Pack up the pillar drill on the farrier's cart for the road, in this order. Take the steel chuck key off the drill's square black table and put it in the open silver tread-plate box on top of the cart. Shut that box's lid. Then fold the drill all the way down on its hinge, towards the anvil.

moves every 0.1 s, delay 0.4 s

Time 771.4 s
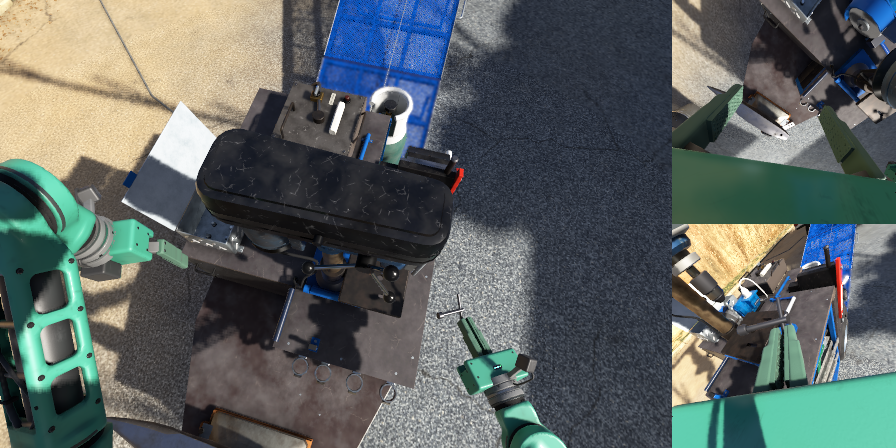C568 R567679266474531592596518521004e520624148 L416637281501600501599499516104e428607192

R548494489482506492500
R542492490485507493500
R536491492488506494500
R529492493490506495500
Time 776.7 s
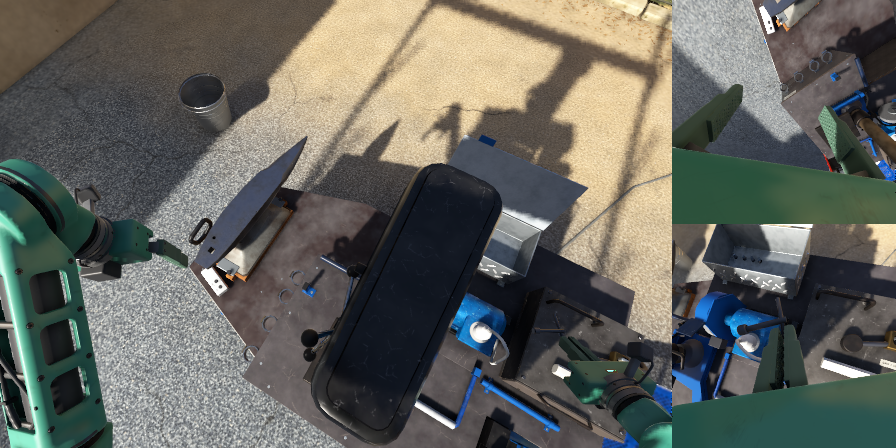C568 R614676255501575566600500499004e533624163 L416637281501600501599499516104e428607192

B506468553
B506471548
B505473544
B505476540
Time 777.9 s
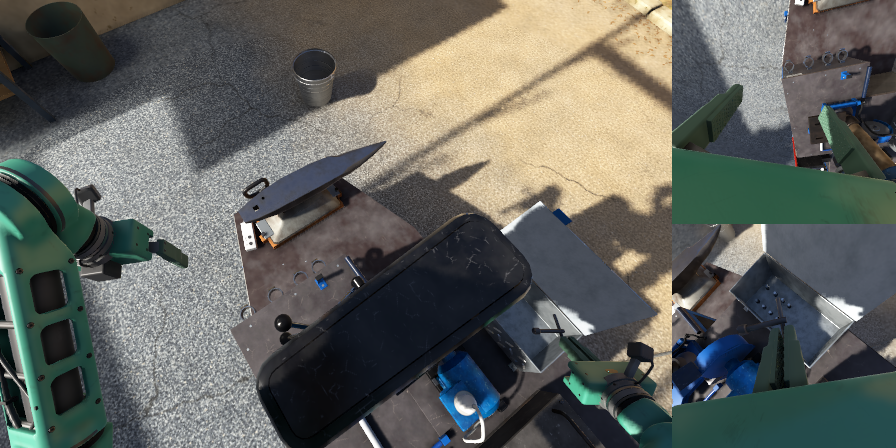C568 R614676255501575566600500499004e533624163 L416637281501600501599499516104e428607192

hold
hold
R501501500500499500500
R502509502498496499500
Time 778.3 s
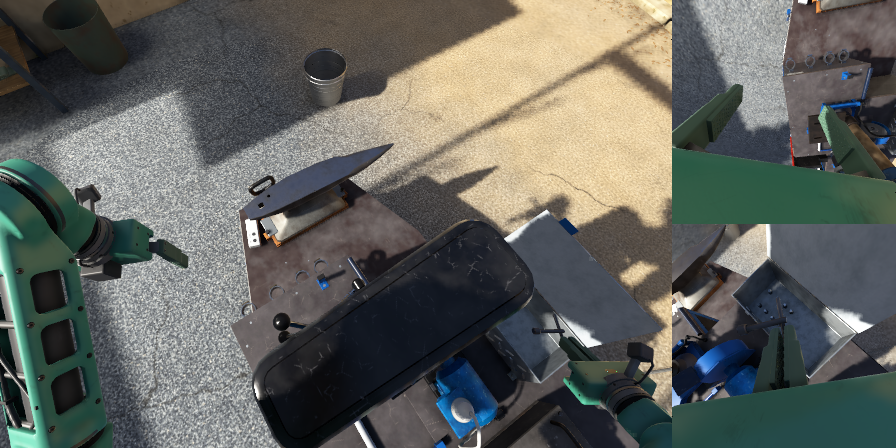C568 R614676255501575566600500499004e533624163 L416637281501600501599499516104e428607192

R504519504495491499500
R507527506493487498500
R508533506492484498500
R508536506491482497500
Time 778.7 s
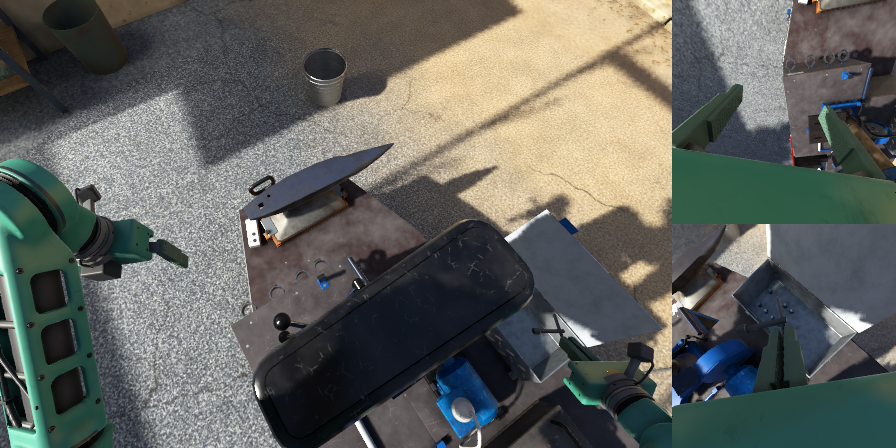C568 R614676255500575566600500500004e533624163 L416637281501600501599499516104e428607192

R509537506490482497500
R510537506490482497500
R509538506490482498500
R508544507491483498500
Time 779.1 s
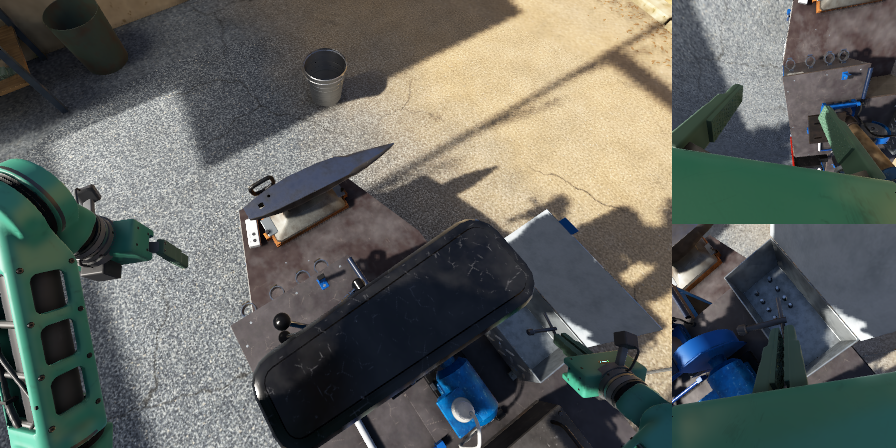C568 R616686257492580559599498516004e542626168 L416637281501600501599499516104e428607192

R507548507493486497500
R503550506495491498500
R499547505497495499500
R498541505
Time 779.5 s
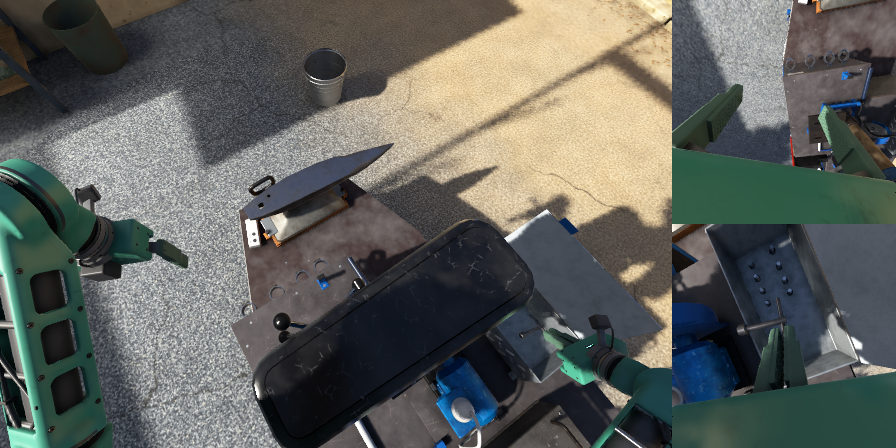C568 R619701260482588544592499540004e555626178 L416637281501600501599499516104e428607192

R498533504
R499526502
R499521501
R500516500
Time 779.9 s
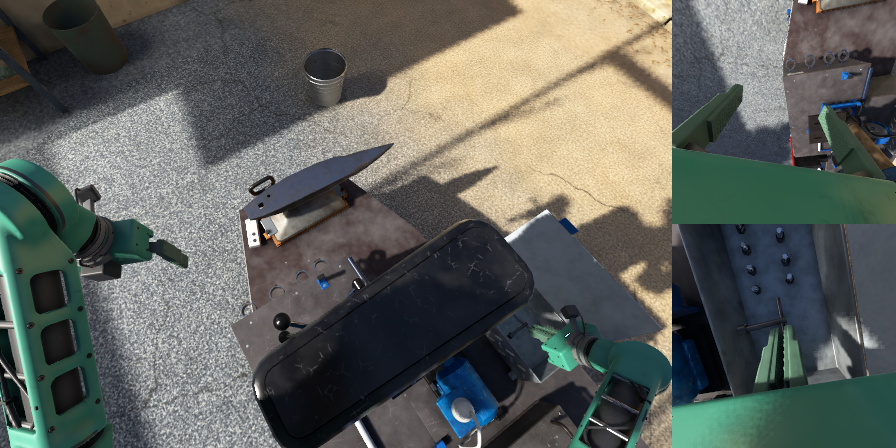C568 R621720262477591534584501554004e567624188 L416637281501600501599499516104e428607192

R500514500
R500509500
R500504500500500499500
hold
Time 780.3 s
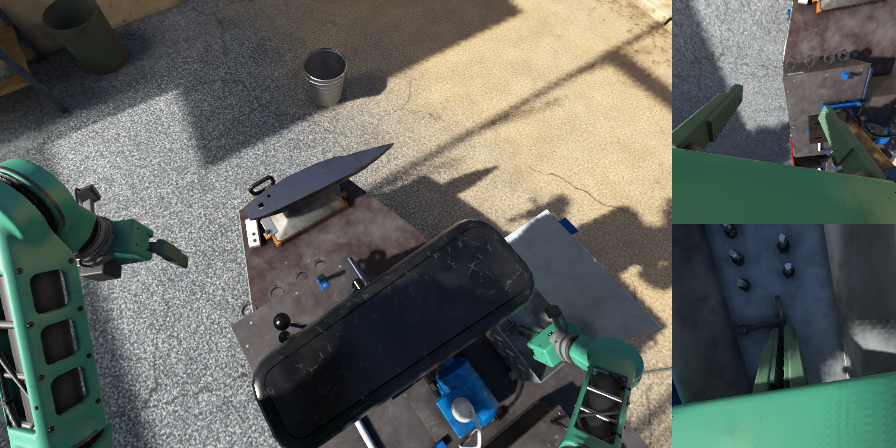C568 R620732264478591534584500554004e572622193 L416637281501600501599499516104e428607192

hold
hold
R500500500500500500534
R500499500
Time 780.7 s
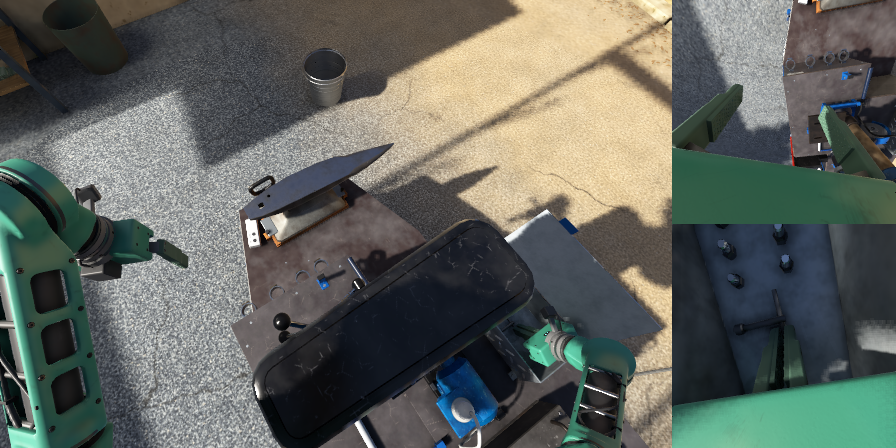C568 R620735264478591534584500554004e575621195 L416637281501600501599499516104e428607192

R500498500
hold
R500497500
R500494500
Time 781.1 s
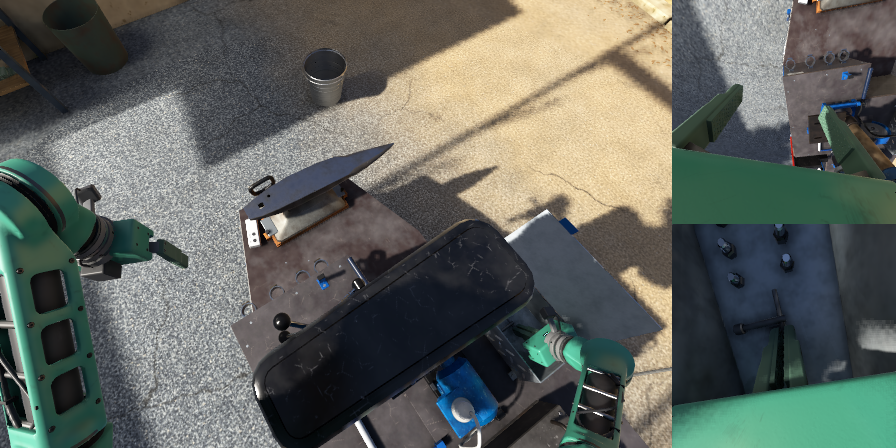C568 R620735264478591535584500554004e574622194 L416637281501600501599499516104e428607192

R500484500
R500472499
R502456499
R504445498500500499500
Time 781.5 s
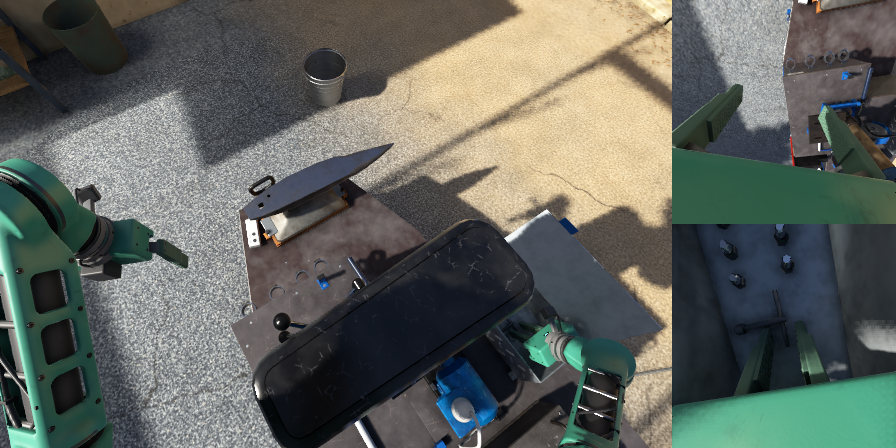C568 R620734264478591535584500554033e574622194 L416637281501600501599499516104e428607192

R509438499500500497500
R514436498499501495500e486499488
R519437498499501493500e491498492
R522439498499501492500
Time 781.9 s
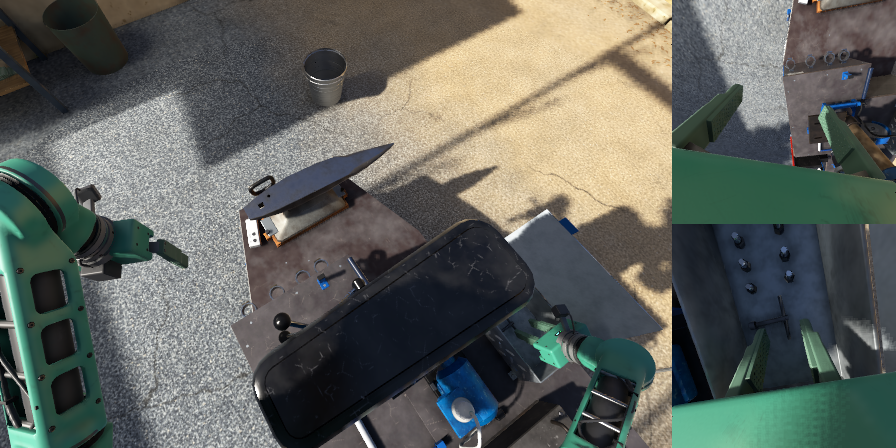C568 R621721263479591535584499553040e568624189 L416637281501600501599499516104e428607192

R524443499499500491500
R524448499498501491500
R524452499498501491500
R525456501499501491500
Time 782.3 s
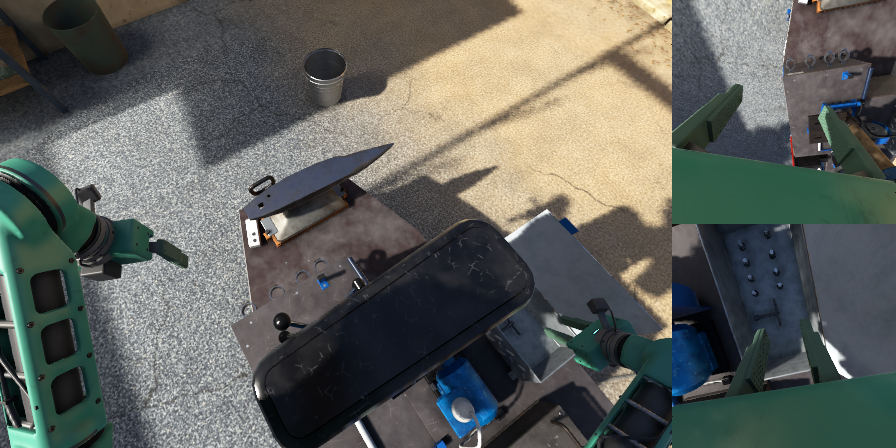C568 R626697262487593534585493553040e561623184 L416637281501600501599499516104e428607192

R529463505499500491500
R534473510499500492500
R534491515499500494500
R530508517499501496500
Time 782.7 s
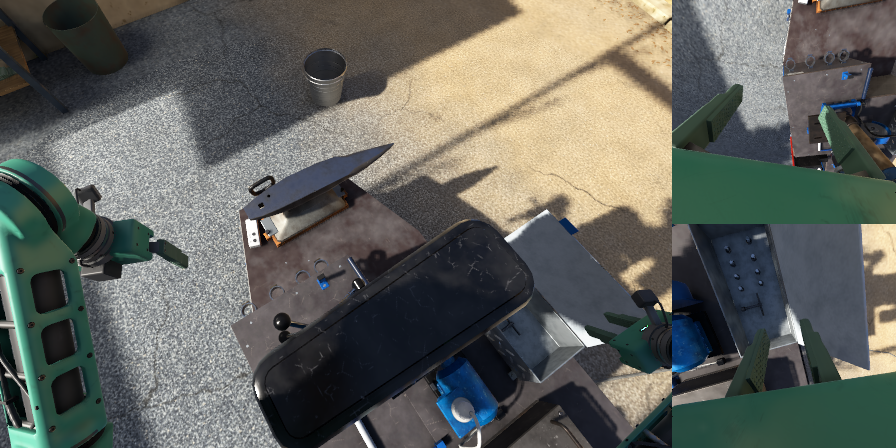C568 R636676262499595532584483552040e561621184 L416637281501600501599499516104e428607192

R521521516
R514524514500500498500
R508524510
R504522507
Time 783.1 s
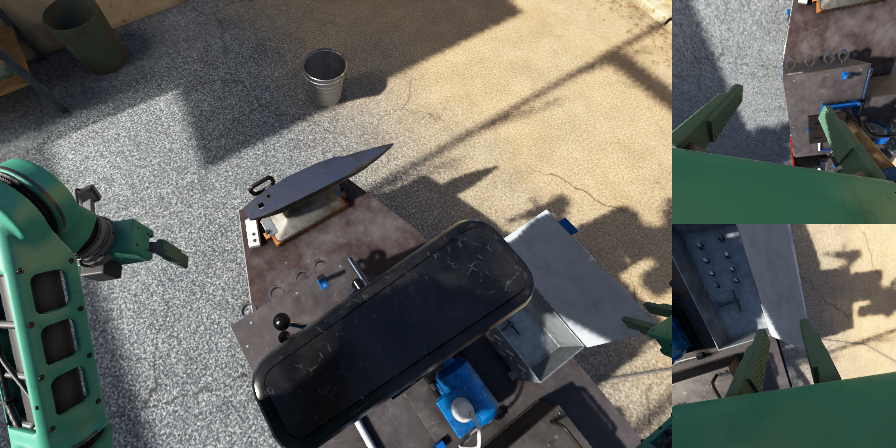C568 R649668266508595531582476552040e567617188 L416637281501600501599499516104e428607192

R501513504
hold
R500501500
R500501500
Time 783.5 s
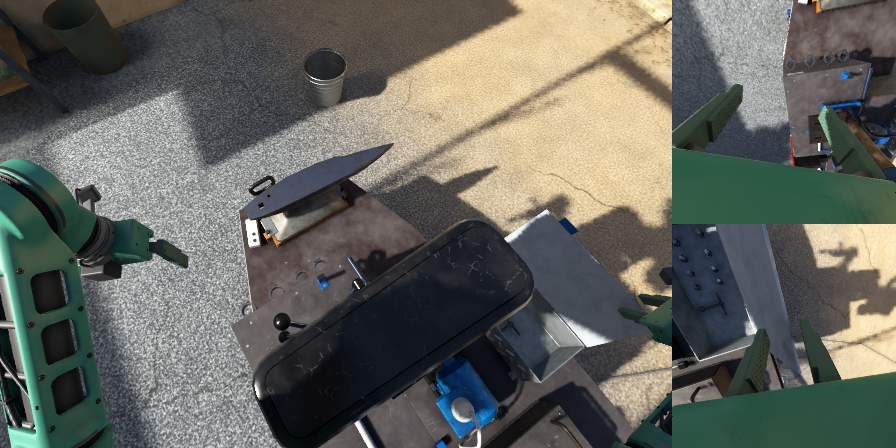C568 R654677271510595531582474552040e573615193 L416637281501600501599499516104e428607192

hold
R495498498501500499500
R488494493502500498500
R479492487503500496500
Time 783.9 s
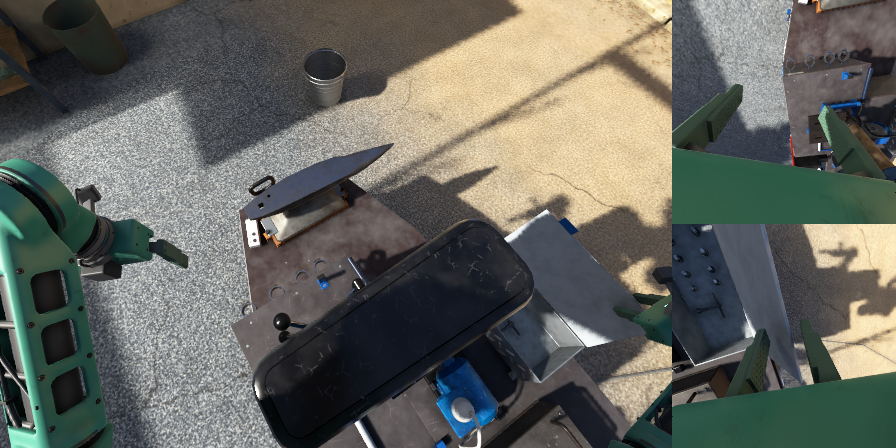C568 R654679272510595531582474552040e574615194 L416637281501600501599499516104e428607192

R473492483503500494500
R469495480504500494500
R466500478504500494500
R465505477505500493500
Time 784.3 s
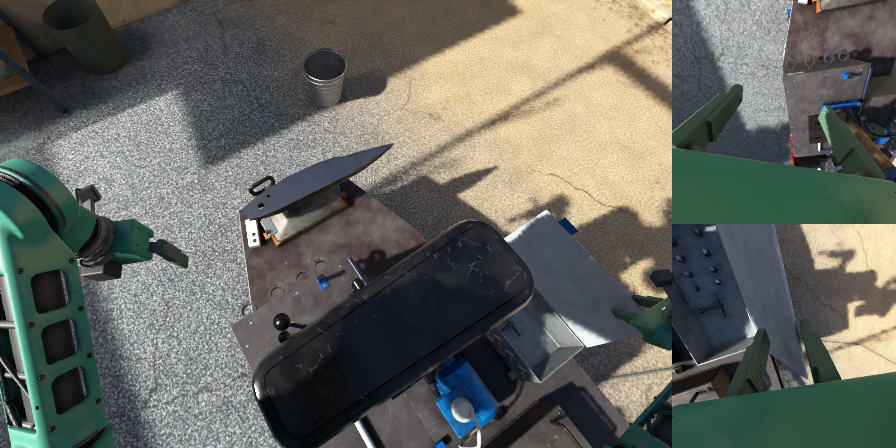C568 R651678270512594533581472551040e571617192 L416637281501600501599499516104e428607192

R464510477505500492500
R465516478505500493500
R466521479504500493500
R469526480504500494500
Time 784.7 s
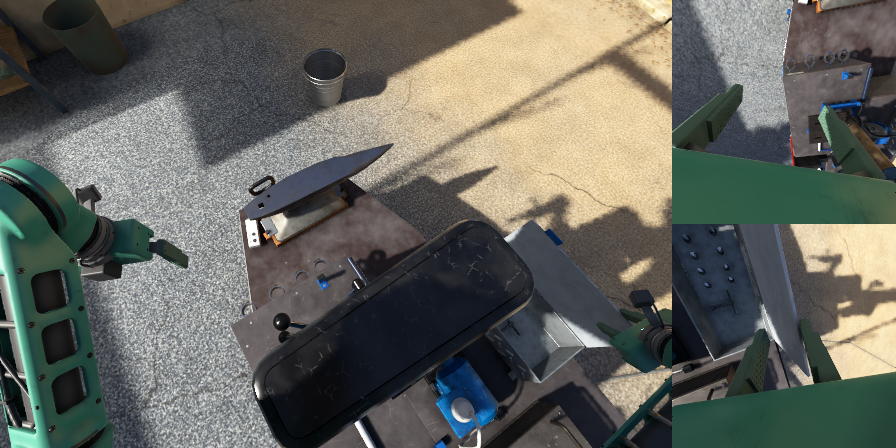C568 R639676262521590538578462549040e556623180 L416637281501600501599499516104e428607192

R473529482504500494500
R478530485504500494500
R482529489503500494500
R486528491503500495500
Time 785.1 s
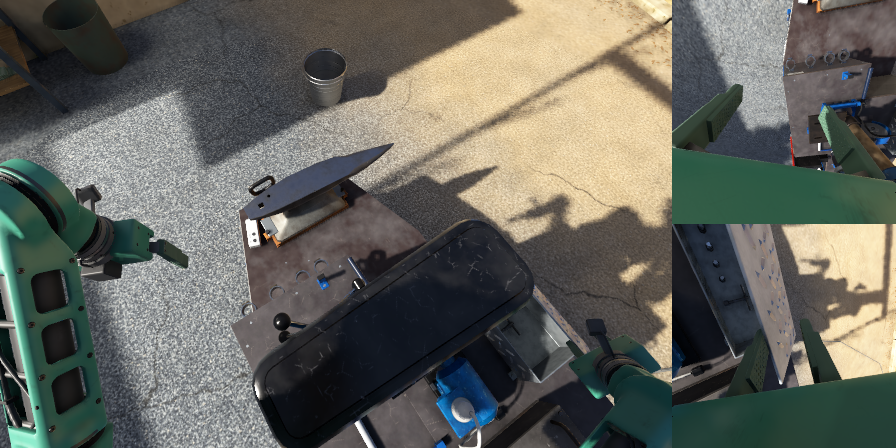C568 R625682254530585543574451547040e538626165 L416637281501600501599499516104e428607192

R489526493503500497500
R492523494502500498500
R494521496501500498500
R496518497501500498500
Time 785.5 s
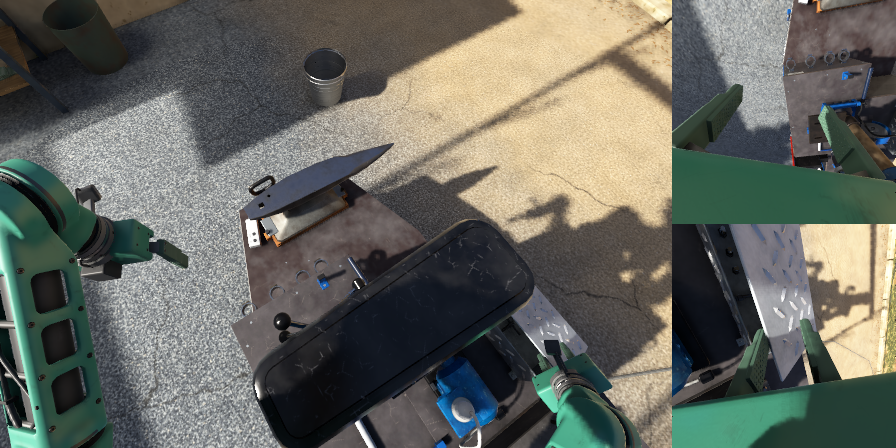C568 R617694248536581547569443544040e527625155 L416637281501600501599499516104e428607192

R498515498501500498500
R499511499
R500509500501500499500
R500506500501500499500
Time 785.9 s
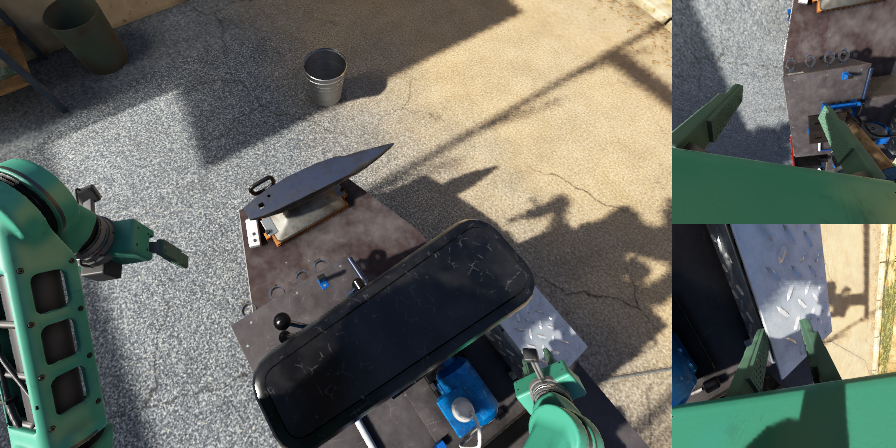C568 R614703246539578549567440543040e524626152 L416637281501600501599499516104e428607192

R500505500
R500504500
R500503500
R500502500
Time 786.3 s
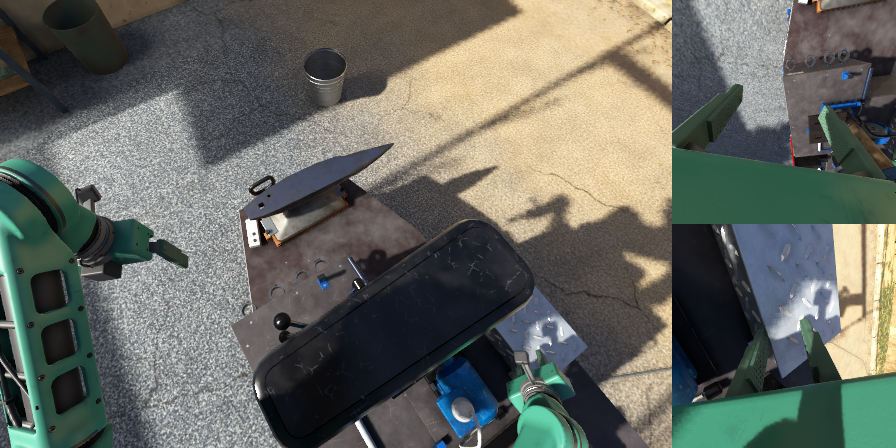C568 R613708245540577550566438542040e524626152 L416637281501600501599499516104e428607192

R500502500
R500503500501500499500
R500503500
R500502500
